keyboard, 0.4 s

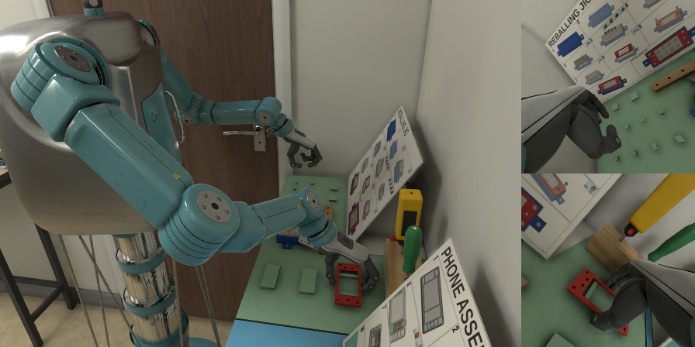R 165 608 650, 0 100 0, 97 0 -22, 56, tips 15 11 124, 21 82 125, 4 82 125. L 112 537 1096, 1 100 -1, -100 1 -4, 8, tips 18 -31 106, 18 -64 108, 6 -43 74. Base. Camera 624, -3 45 89, 100 6 0

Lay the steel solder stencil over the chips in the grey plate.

R> r4 x20 thumb 1 15 -3 index 0 -8 -1 middle 0 -1 0
